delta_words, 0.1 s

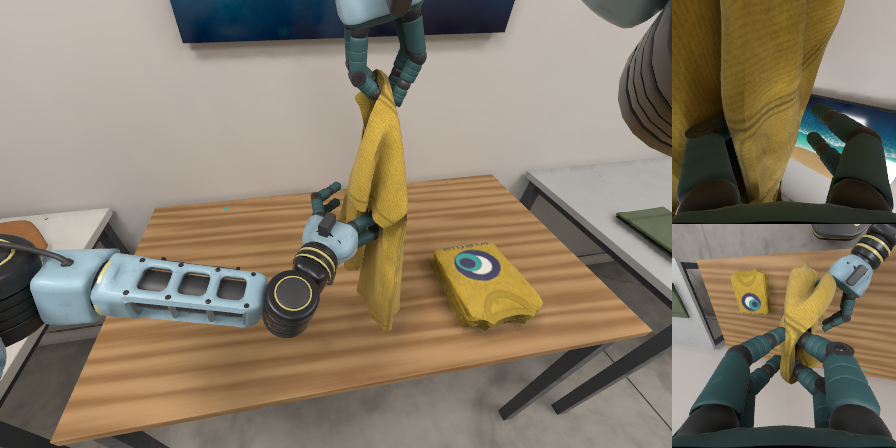R 66 122 386, 25 96 12, -95 26 -14, 0, tips 18 -3 132, 19 11 132, -19 6 132, -19 -8 133. L 32 317 409, 41 -3 91, -91 0 41, 56, tips 19 37 131, 19 -35 131, -19 -35 131, -19 35 131. Base. Head -3 42. Camera 684, 0 67 74, 100 0 0

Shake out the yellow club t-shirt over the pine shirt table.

R right 0t501528480i500459469m500461469r500540468 L left 2 near 3 close 10t500493499i500511499m500510499r500489499
